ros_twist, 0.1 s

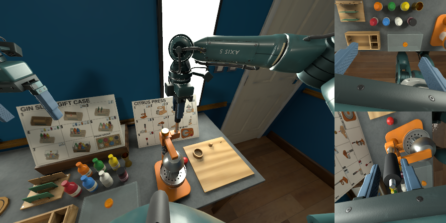R 445 -62 366, 1 0 -100, -98 -20 -1, 37. L 349 320 443, 1 0 -100, 0 -100 0, 110. Base. Camera 116 -5 617, 80 -5 -60, -6 -100 0

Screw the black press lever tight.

right_twist: {linear: {x: 0.002, y: -0.002, z: -0.004}, angular: {x: -0.04, y: 0.00, z: 2.08}}
right_gripper: {position: 0.037}
left_twist: {linear: {x: 0.000, y: 0.000, z: 0.000}, angular: {x: 0.00, y: 0.00, z: 0.00}}
left_gripper: {position: 0.110}
cmd_vel: {linear: {x: 0.000, y: 0.000}, angular: {z: 0.00}}
